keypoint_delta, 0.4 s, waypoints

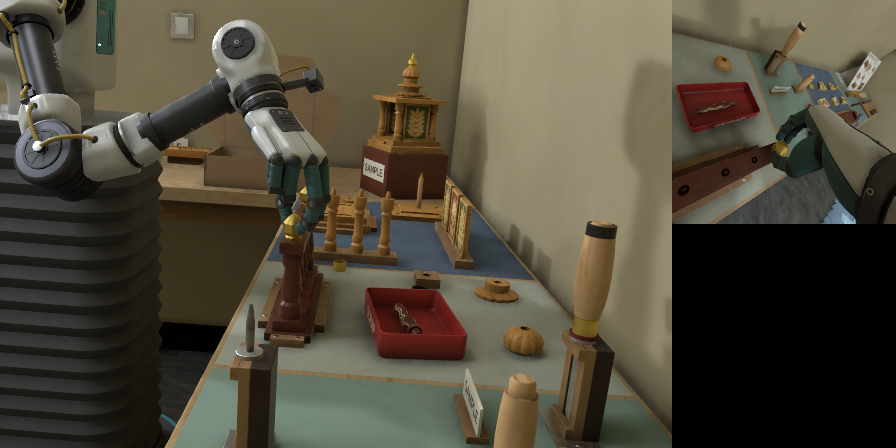R -38 181 776, 0 100 0, 66 0 -75, 22, tips 16 28 124, 23 63 125, 6 67 126, -10 43 56, -22 42 51. Base. Camera 1117, 2 23 97, 100 -7 0

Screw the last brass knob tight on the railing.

R488441500483501521519500480t500487500i500515500m500513499r500498506l500498505 B500500500
